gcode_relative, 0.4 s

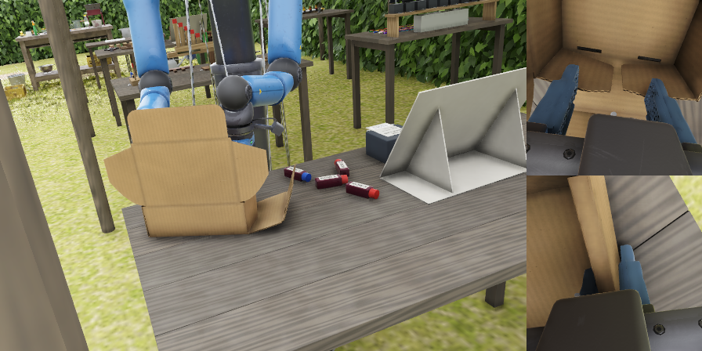R 490 -120 23, 15 0 -99, 2 -100 0, 14. L 488 112 90, 1 0 -100, -100 1 -1, 68. Base. Camera 1475 331 536, -91 -16 -39, -13 99 -11

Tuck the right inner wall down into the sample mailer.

T1 G91 G1 X4.6 Y0.0 Z-5.6 A0.3 B-11.9 C0.1 S12.0
M100 (base) 0.0 -0.2 0.0
